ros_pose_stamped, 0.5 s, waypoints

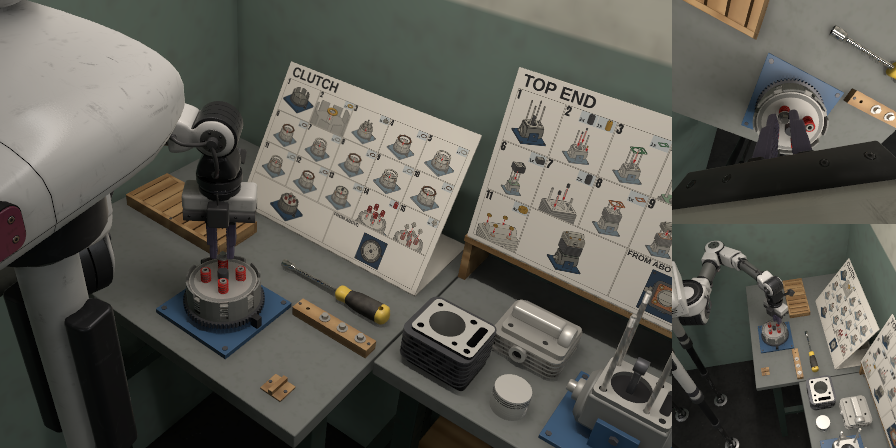R 572 10 906, 0 0 -100, 47 -88 0, 16. Base. Camera -182 -522 1643, 74 33 -59, 45 -89 6
pose: {position: {x: 0.5716, y: 0.0103, z: 0.9064}, orientation: {x: -0.970, y: -0.242, z: -0.001, w: 0.002}}
gripper: {position: 0.0159}
base: {forward: 0.0000, left: 0.0000, turn_left: 0.000}

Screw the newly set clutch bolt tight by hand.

pose: {position: {x: 0.5717, y: 0.0102, z: 0.9067}, orientation: {x: -0.963, y: -0.269, z: 0.000, w: 0.003}}
gripper: {position: 0.0000}
base: {forward: -0.0001, left: 0.0000, turn_left: 0.000}
